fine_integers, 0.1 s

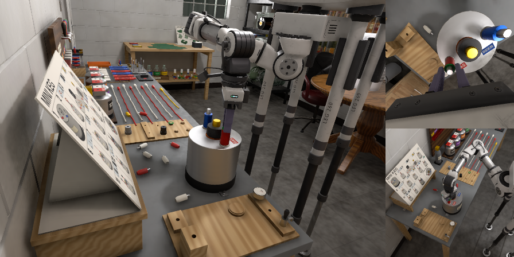R 617 88 223, 0 0 -100, -64 -77 0, 27. Base. Camera 1104 533 518, -57 -70 -43, -80 60 7
61698,8846,22308,-29515,10718,-42,2691,0,0,0

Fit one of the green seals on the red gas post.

61696,8842,22293,-29534,10686,-19,3951,-8,13,4
